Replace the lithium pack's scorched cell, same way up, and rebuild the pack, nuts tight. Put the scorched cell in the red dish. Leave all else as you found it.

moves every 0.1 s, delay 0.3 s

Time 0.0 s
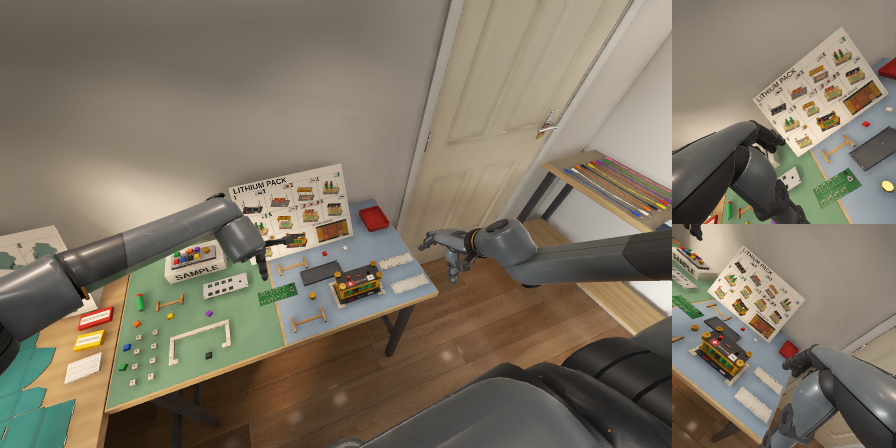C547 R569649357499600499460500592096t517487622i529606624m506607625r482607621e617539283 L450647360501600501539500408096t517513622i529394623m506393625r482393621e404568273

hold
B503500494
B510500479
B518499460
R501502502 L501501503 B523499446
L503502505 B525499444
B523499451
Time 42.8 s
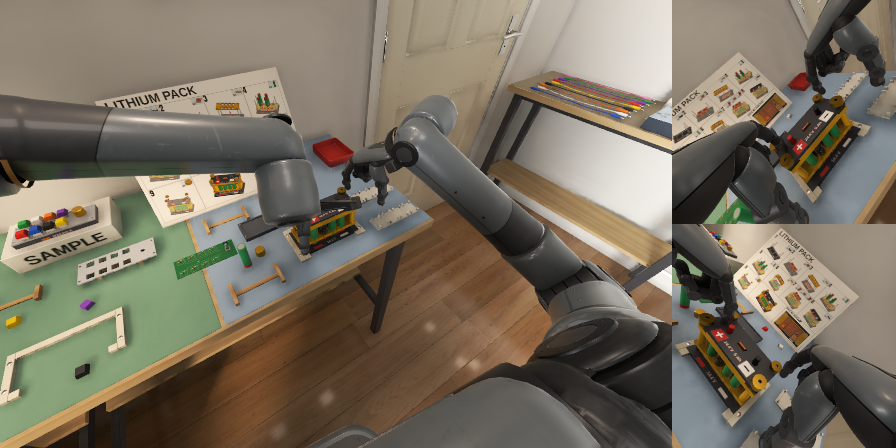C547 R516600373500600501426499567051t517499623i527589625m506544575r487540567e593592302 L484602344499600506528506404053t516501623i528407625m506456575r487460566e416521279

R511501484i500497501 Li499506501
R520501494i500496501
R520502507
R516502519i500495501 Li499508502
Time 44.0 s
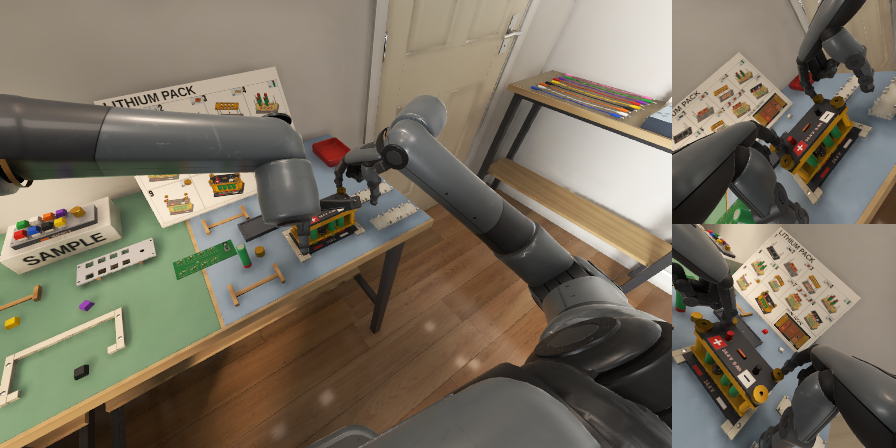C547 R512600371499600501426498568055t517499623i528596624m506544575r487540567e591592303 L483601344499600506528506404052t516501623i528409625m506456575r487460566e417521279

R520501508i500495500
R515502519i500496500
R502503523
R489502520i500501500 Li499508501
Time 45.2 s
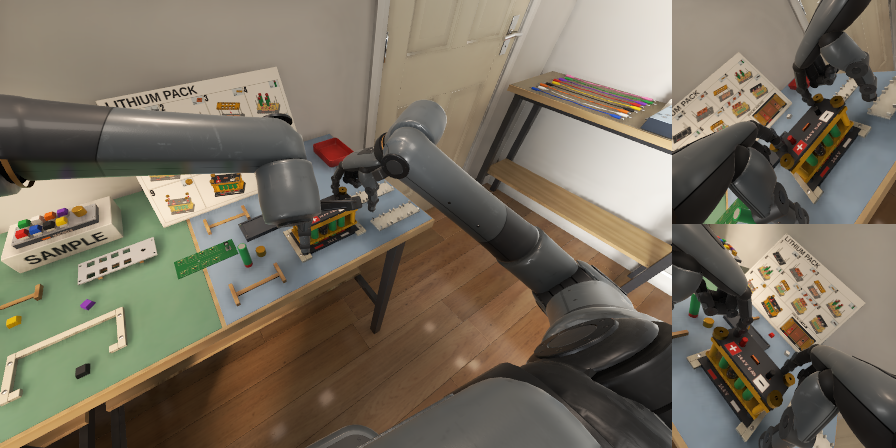C546 R512600367499600502426498567054t517499623i528596625m506544575r487540567e593593302 L484602344500600506528506404053t516501623i528407625m506456575r487460566e417521280

R503502524e492499510
R489502520
R480502508
R478502496i501504500 Li499507500
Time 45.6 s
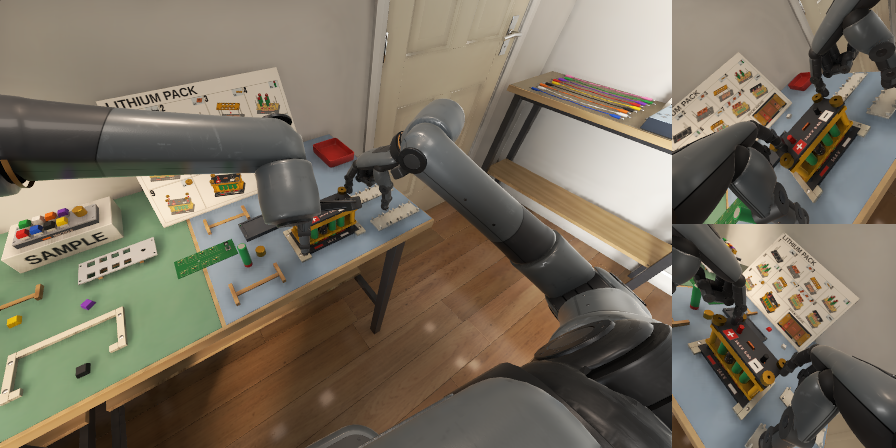C546 R519599370499600502425498567052t517499623i528592625m506544575r487540567e596593299 L484601344500600506528506404053t516501623i528407626m506456575r487460566e417521280

R484502485i501505500
R494501478
R510501483
R519501492i500496501
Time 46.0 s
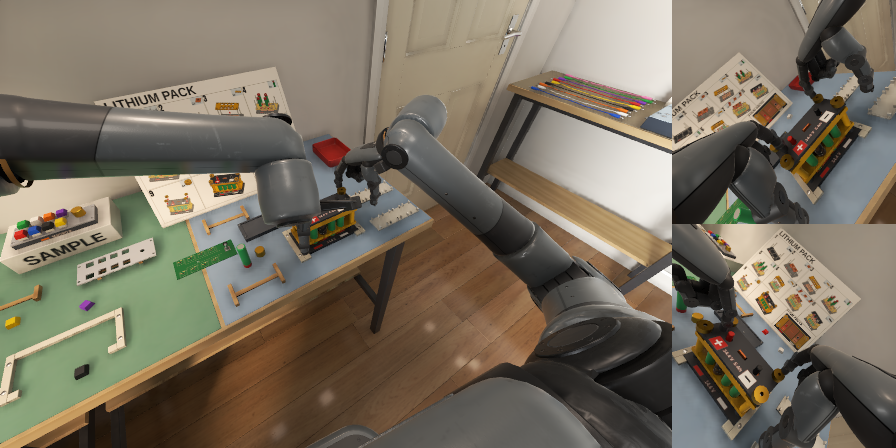C547 R512600372499600502426498567054t517499623i528596624m506544575r487540567e591593303 L484601344499600506528506404053t516501623i528408626m506456575r487460566e417521279

R514501499i500496500
R506501502i500496500
Ri500498500
Ri500501500
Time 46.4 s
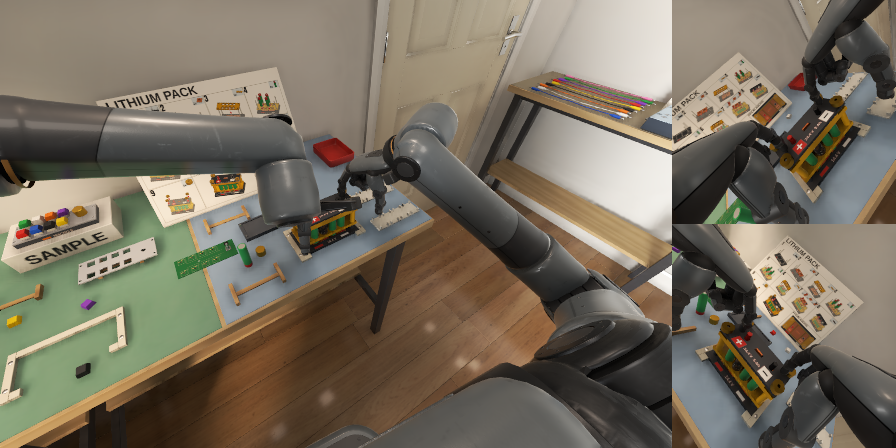C546 R516600365499600502425498566054t517499623i528595625m506544575r487540567e595594299 L484602344500600506528506404053t516501623i528407625m506456575r487460566e417521280

Ri500501500
hold
R500502503
R500503504
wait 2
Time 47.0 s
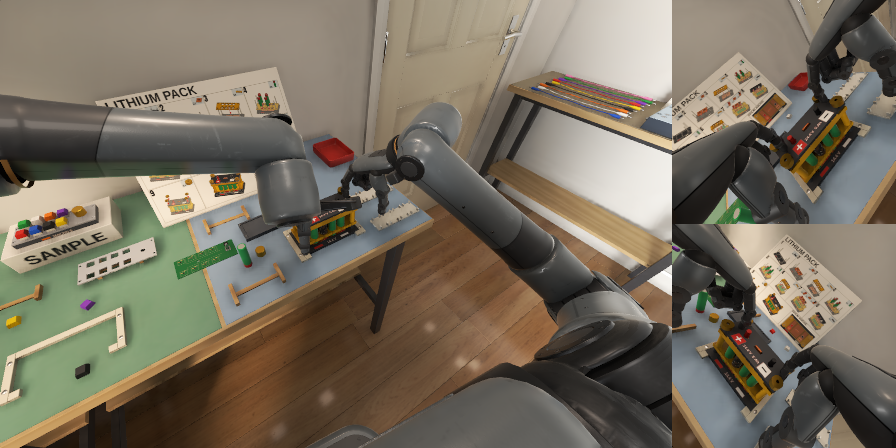C547 R516600365499600502426498567053t517499623i528593625m506544575r487540567e596594298 L484602344500600506528506404053t516501623i528407625m506456575r487460566e417521279

hold
R505501511
R508501519
R501501522
R489502519i500503500
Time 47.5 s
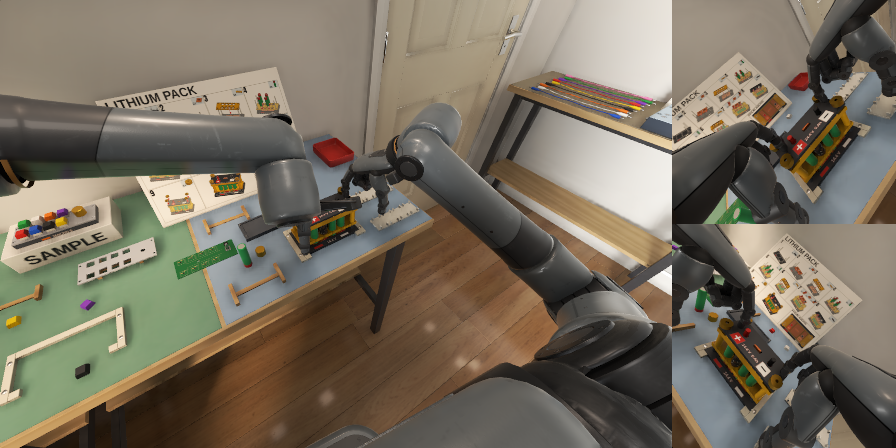C547 R517600366499600502426498567053t517499623i528593625m506544575r487540567e596594298 L484602344500600506528506404053t516501623i528407625m506456575r487460566e417521279

R481502509
R478502496
R485502485i500503499
R496501479
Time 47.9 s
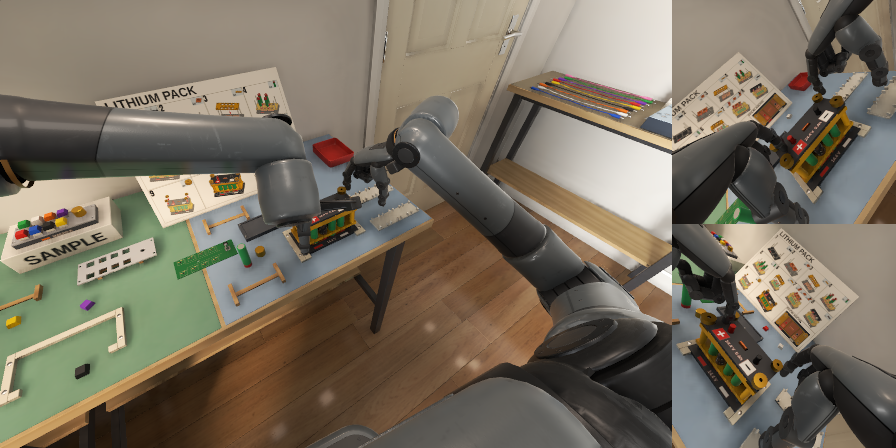C547 R517600373499600501426499567052t517499623i528591625m506544575r487540567e593592302 L484602344499600506528506404053t516501623i528407625m506456575r487460566e417521279

R511501485i500498500
R520501494i500497501
R521502508i500495501
R517501520i500493501
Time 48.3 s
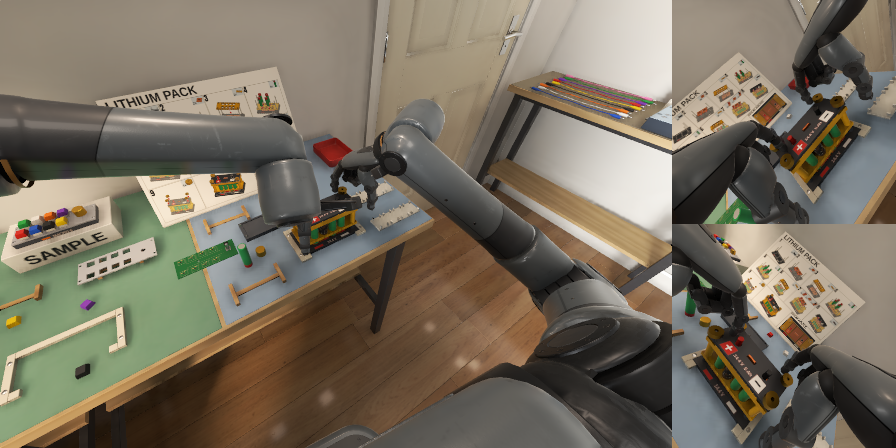C547 R511600368499600502426498567055t517499623i528597624m506544575r487540567e592593302 L484602344500600506528506404053t516501623i528407625m506456575r487460566e417521279

R509502528i500495501
R492504524 Li499510501
R480502510i500502500
R477501496i500503499
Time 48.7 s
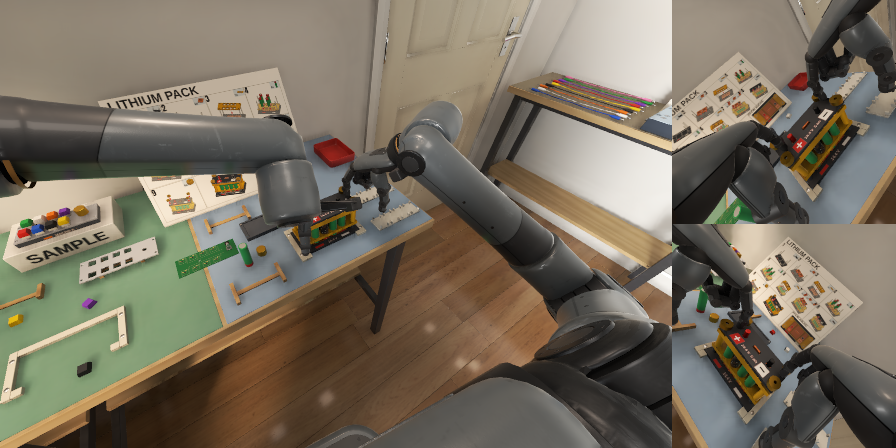C546 R518599369499600502424498565052t517499623i528590625m506544575r487540567e596593299 L484602344500600506527505404054t516501623i528405625m506456575r487460566e417522280

R484501484i501504499
R496501478 Li499506501
R511501484
R520501494 Li499506501
